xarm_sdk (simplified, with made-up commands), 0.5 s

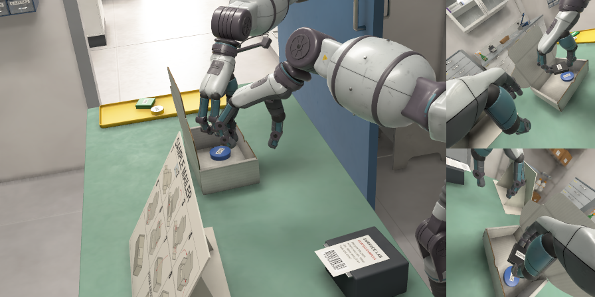R 647 -237 981, 0 0 -100, 79 61 0, 50, tips 21 22 153, 30 92 155, 6 92 155. L 645 -29 1038, 8 -5 -100, -86 50 -9, 68, tips 21 -14 153, 30 -102 155, 6 -102 154. Base. Camera 1037 1036 1675, -25 -83 -50, -94 34 -9
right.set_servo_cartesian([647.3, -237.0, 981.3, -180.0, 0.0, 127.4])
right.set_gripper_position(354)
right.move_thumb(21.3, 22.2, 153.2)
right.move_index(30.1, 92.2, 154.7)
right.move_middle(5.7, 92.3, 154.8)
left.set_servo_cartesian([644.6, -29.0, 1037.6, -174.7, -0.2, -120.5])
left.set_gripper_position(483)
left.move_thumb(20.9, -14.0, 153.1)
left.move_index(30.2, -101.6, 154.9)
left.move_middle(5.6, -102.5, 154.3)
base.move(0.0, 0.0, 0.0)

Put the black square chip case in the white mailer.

right.set_servo_cartesian([658.2, -185.3, 975.1, -180.5, 0.0, 129.4])
right.set_gripper_position(249)
right.move_thumb(22.2, 32.0, 152.2)
right.move_index(30.0, 85.6, 153.8)
right.move_middle(5.7, 88.9, 154.2)
left.set_servo_cartesian([644.5, -28.8, 1037.3, -174.7, -0.2, -120.5])
left.set_gripper_position(486)
left.move_thumb(21.0, -13.7, 153.1)
left.move_index(30.2, -101.8, 154.9)
left.move_middle(5.6, -102.7, 154.3)
